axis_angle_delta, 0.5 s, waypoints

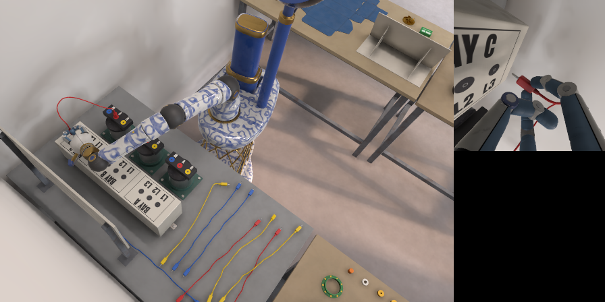R 529 -497 202, -38 -87 -32, -12 -30 95, 20, tips 0 28 100, 13 3 145, -12 2 144. Base. Camera 1003 319 1488, -47 -13 -87, -42 91 8

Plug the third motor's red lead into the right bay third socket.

position: 0.0 0.7 -0.8; rotation: 0.06 0.19 0.98 3.0; gripper: 0.5; thumb: 0.0 0.0 0.0; index: -1.4 -0.1 -0.6; middle: 1.3 0.0 -0.6
base: 0.0 0.0 0.0
